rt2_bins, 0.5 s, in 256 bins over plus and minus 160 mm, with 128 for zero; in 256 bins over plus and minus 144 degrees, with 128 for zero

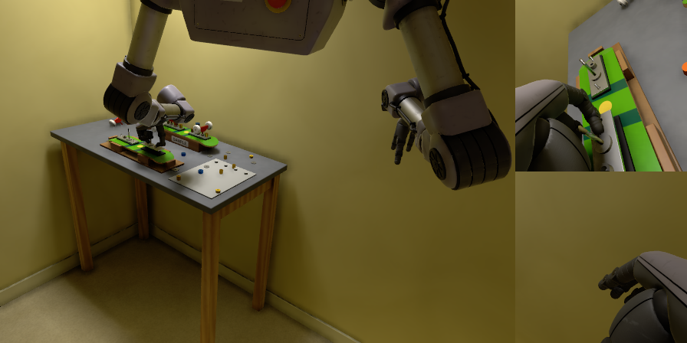R 306 -329 1006, 0 0 -100, 100 0 0, 96, tips 15 -12 123, 26 105 124, 5 106 125, -16 106 122, -40 102 103. L 333 510 842, -2 -4 -100, -6 -100 4, 23, tips 15 -20 109, 23 -73 110, 5 -44 65, -12 -42 58, -28 -39 53. Base. Camera -704 -240 1348, 86 27 -43, 34 -94 8

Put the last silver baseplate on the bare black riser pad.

0 128 128 128 128 128 128 0 128 128 128 128 128 128 128 128 128 128 128 128 128 128 128 128 128 125 128 128 128 232 128 128 128 128 128 128 128 128 128 128 128 128 128 128 128 128 128 128
